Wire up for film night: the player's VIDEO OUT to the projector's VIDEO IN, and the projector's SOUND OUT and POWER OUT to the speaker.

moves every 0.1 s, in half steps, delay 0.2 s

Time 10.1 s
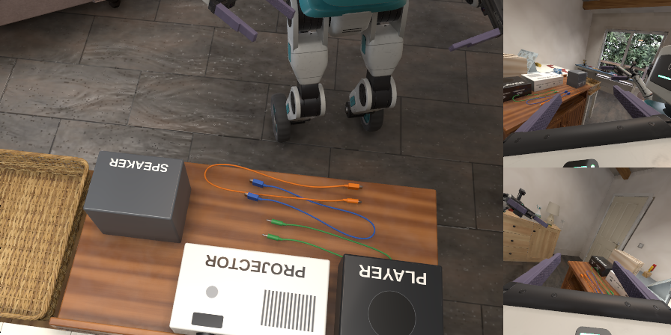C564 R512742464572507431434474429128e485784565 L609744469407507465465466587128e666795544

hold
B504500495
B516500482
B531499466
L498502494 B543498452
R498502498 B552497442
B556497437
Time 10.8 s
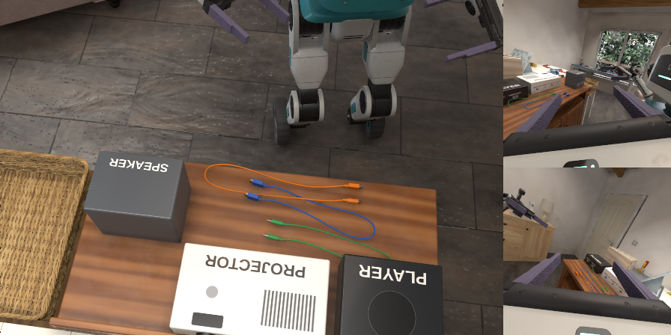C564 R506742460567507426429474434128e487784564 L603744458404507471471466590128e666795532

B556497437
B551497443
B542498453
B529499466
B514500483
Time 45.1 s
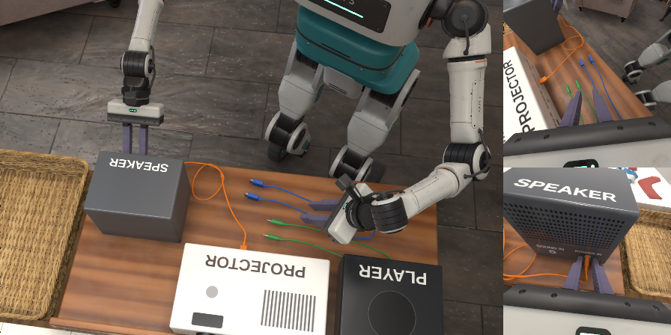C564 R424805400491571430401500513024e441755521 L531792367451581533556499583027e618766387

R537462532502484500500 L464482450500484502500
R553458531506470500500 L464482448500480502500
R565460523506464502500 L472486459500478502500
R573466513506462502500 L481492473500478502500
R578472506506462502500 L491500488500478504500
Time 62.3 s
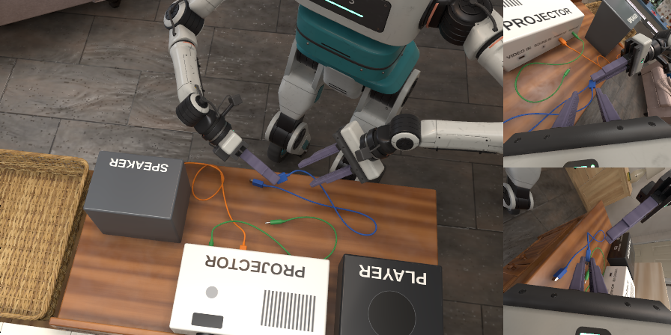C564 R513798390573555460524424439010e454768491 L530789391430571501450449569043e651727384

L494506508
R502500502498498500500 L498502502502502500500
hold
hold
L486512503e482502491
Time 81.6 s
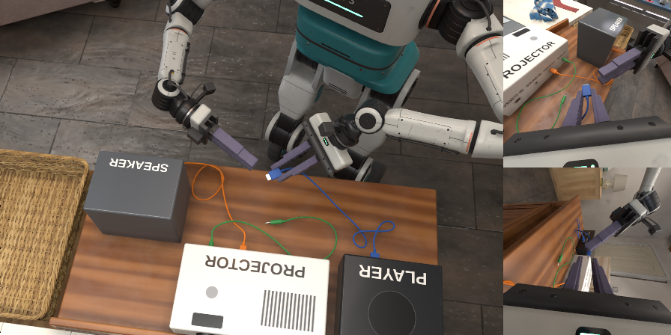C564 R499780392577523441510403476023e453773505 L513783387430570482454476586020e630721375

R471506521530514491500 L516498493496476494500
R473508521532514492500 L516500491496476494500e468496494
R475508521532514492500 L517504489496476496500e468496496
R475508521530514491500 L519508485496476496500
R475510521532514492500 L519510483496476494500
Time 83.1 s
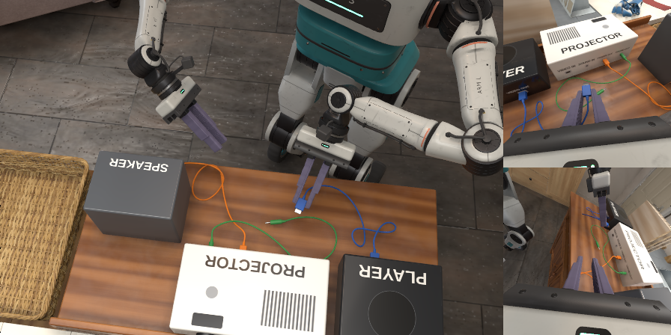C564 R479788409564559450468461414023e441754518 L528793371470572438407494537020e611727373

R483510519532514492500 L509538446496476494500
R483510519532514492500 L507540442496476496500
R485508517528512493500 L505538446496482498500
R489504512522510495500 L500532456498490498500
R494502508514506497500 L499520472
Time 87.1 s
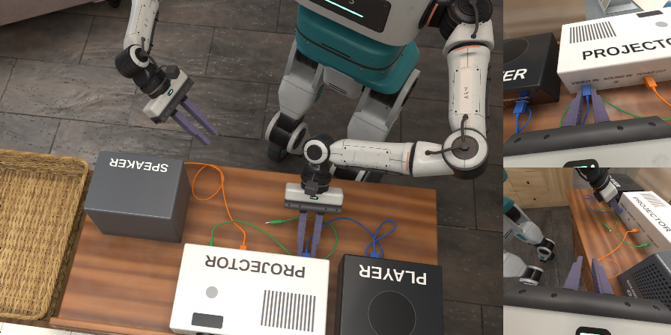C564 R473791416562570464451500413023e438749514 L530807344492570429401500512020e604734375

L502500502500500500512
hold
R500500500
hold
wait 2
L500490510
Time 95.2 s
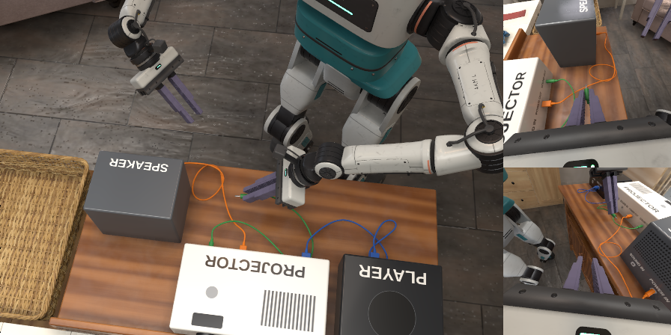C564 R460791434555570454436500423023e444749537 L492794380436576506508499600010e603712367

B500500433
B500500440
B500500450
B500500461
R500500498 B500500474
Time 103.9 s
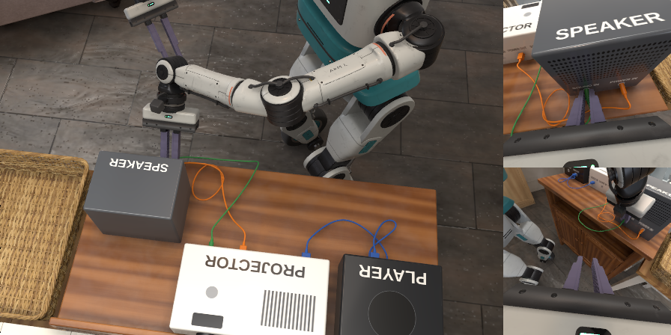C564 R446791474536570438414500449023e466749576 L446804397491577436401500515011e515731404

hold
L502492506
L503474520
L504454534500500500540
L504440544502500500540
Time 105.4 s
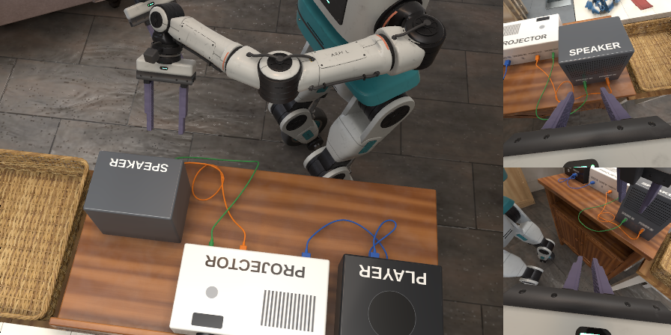C564 R446791474536570438414500449023e466749576 L446779414491580440401500514065e512718410

hold
hold
hold
hold
hold
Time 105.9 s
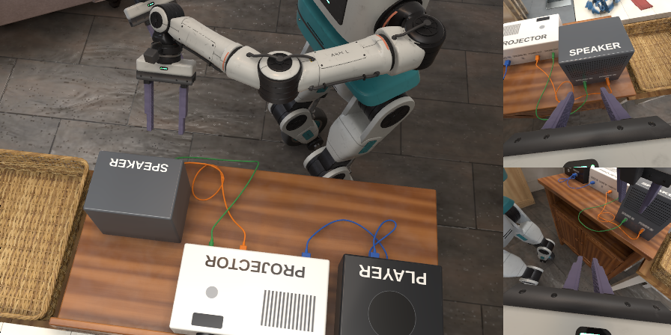C564 R446791474536570438414500449023e466749576 L446779414491580440401500514065e512718410

hold
hold
hold
hold
hold
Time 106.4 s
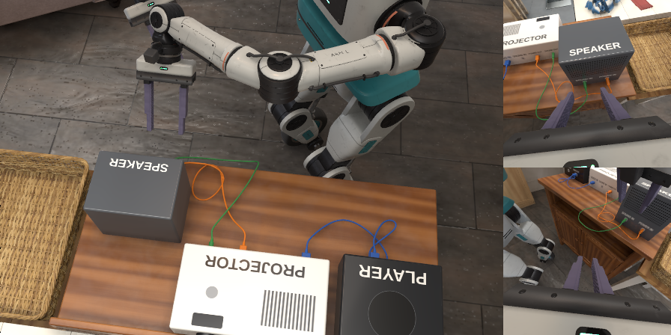C564 R446791474536570438414500449023e466749576 L446779414491580440401500514065e512718410

done
